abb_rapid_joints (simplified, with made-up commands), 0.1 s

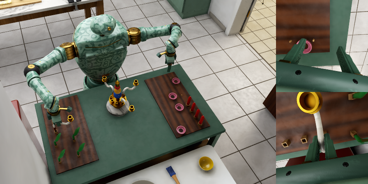R joints 129 58 -108 78 -117 114 -108, 583 -427 106, -1 -1 -100, 100 -2 -1, 12. L joints 115 87 -77 125 -128 136 -117, 395 398 123, 0 0 -100, -96 27 0, 70. Torso joints 175. Base. Camera 1548 -370 1509, -57 27 -78, 38 92 4
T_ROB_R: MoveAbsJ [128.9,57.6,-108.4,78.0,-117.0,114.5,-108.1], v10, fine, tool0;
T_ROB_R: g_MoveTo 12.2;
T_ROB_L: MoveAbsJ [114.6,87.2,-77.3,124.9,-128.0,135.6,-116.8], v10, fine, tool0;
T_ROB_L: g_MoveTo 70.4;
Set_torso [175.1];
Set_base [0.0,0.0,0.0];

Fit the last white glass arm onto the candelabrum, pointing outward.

T_ROB_R: MoveAbsJ [131.9,56.2,-107.9,77.9,-118.0,118.8,-101.1], v200, fine, tool0;
T_ROB_R: g_MoveTo 2.7;
T_ROB_L: MoveAbsJ [114.6,87.2,-77.3,124.9,-127.9,135.5,-116.9], v10, fine, tool0;
Set_base [0.2,-0.2,0.0];
